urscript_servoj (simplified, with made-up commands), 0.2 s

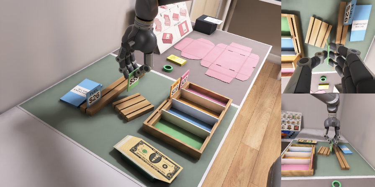R joints 31 32 24 83 -34 73 -22, 672 -155 126, 10 -1 -99, 99 -7 10, 0, tips 0 -12 175, 30 10 177, 0 9 178, -30 9 178. Torso joints 599. Camera 330 522 602, 33 -73 -60, -87 -48 10
servoj([0.5430, 0.5529, 0.4159, 1.4544, -0.5878, 1.2729, -0.3755])
rq_move(255)
set_thumb([0.000, -0.012, 0.175])
set_index([0.030, 0.010, 0.177])
set_middle([0.000, 0.009, 0.178])
set_ring([-0.030, 0.009, 0.178])
set_torso([0.599])

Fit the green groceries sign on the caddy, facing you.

servoj([0.5849, 0.4403, 0.4667, 1.6329, -0.5471, 1.1983, -0.3183])
set_thumb([0.000, 0.012, 0.162])
set_index([0.030, -0.002, 0.172])
set_middle([0.000, -0.004, 0.172])
set_ring([-0.030, -0.003, 0.172])
